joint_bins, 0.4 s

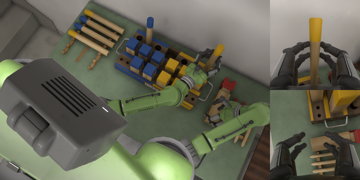R joints 34 -21 81 41 86 -150 45, 427 -317 120, 2 44 -90, 99 -16 -6, 52, tips 18 -34 146, 18 34 146, -18 34 146, -18 -34 146. L joints -49 7 19 71 92 38 -24, 605 -206 235, 96 -29 0, -29 -96 0, 23, tips 19 19 146, 18 -20 146, -18 -20 146, -18 19 147. Torso joints 727. Base. Camera 50 -157 1199, 26 17 -95, 50 -87 -2

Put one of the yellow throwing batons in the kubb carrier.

128 128 128 128 128 128 128 105 128 128 128 128 128 128 128 128 128 128 128 128 128 131 121 125 116 126 143 18 128 128 128 128 128 128 128 128 128 128 128 128 128 128 128 128
